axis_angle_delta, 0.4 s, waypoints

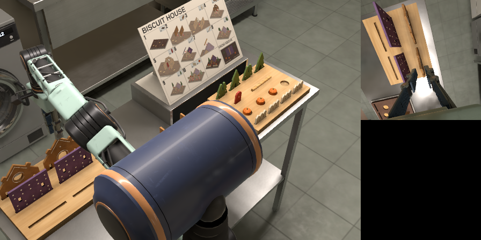R 708 -46 170, 0 0 -100, 100 -1 0, 26. Base. Camera -280 384 1196, 50 -51 -70, -71 -70 0

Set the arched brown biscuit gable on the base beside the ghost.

position: 0.1 0.1 -3.7; rotation: -0.50 -0.50 0.70 0.7
base: 0.0 0.0 0.0
